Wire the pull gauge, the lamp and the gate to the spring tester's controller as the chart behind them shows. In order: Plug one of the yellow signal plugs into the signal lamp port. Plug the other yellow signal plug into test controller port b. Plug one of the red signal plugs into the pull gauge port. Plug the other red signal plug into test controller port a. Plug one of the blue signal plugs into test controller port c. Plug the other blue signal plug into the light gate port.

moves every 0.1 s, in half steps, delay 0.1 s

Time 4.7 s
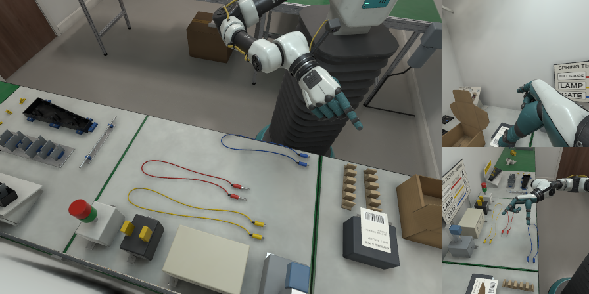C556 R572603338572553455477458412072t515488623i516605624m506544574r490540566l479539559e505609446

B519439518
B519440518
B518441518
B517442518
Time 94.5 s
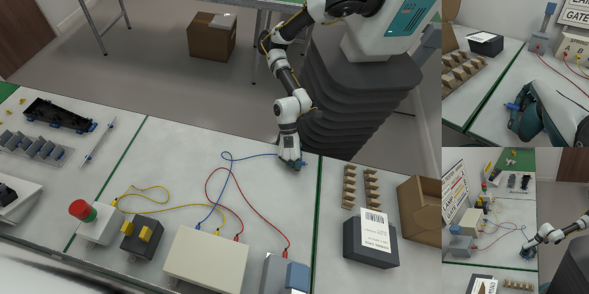C556 R573693360544589486470500405003t518534606i519558607m506545566r490541558l478541553e551639469

R450454475505528496500i500497499r500501500
R444454465505536499500
R432458453505544499500t500503498m500500499r500501499
R421458444502552501500i501495498m500500498r500501499l500501499
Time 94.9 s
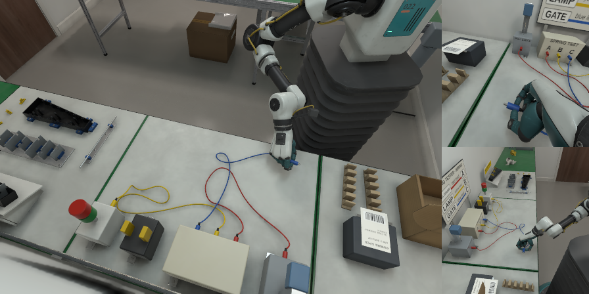C556 R562685354542588480451504413003t518534606i518558608m506545566r490542558l478541553e537632464

R405462440499558502500t500504498r500501498
R392466439497562505500t500505498i501494497m500500498l500501499
R380474443498564508500t501506497i501494497
R369482451498566508500i501493497l500500499
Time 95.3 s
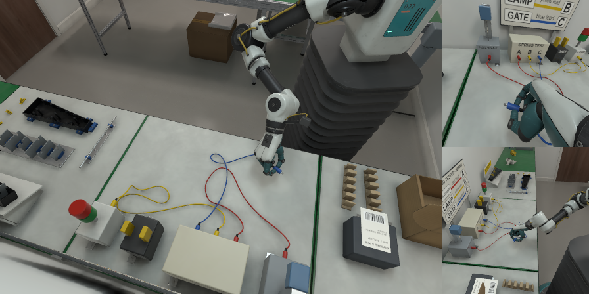C556 R542679343530589465422502438002t518534606i518558607m506545563r490542557l478542552e526627453

R362490463498564508500t501508497i502492497
R360496473497562510500r499501499
R360498485497560510500
R360500494498560508500
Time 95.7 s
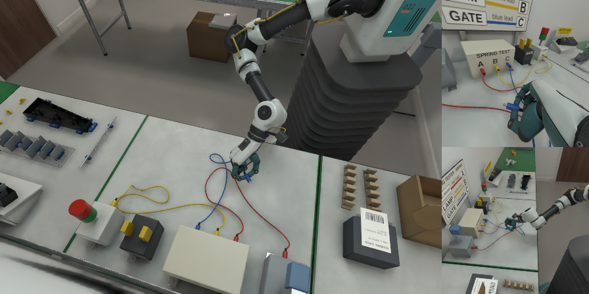C556 R515678337510589455404497473002t518534606i520557608m506545563r490543556l478542551e520623444

R358498500499560506500
R358494505499560506500
R357488506498562503500
R360486508497562501500
